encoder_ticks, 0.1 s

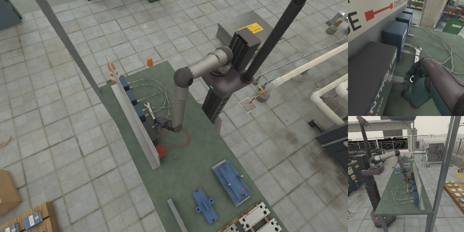R joints -13 77 14 87 94 -60 18, 564 51 39, 46 -9 -88, -13 -99 3, 0, tips 17 37 105, 19 54 108, 6 45 63, -10 43 56, -22 42 51. Torso joints 891. Base. Camera 732 508 1227, -25 -35 -90, -87 50 5
1900,2920,2209,3033,3116,1364,2256,0,17,37,105,19,54,108,6,45,63,-10,43,56,-22,42,51,891,0,0,2048

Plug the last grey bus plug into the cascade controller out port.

1900,2916,2210,3040,3115,1364,2259,0,19,46,101,21,45,103,6,45,63,-10,42,56,-21,41,52,891,0,0,2048
